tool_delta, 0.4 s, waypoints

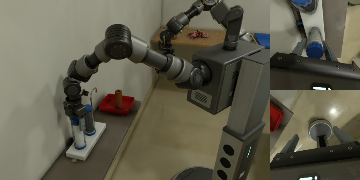R 195 620 1408, 0 100 0, 79 0 62, 110. L -270 694 893, 1 100 0, 77 0 -64, 58. Base. Camera 854, 0 49 87, 100 0 0

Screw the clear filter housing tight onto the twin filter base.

R500500500 L500500499501499507490 B500500500
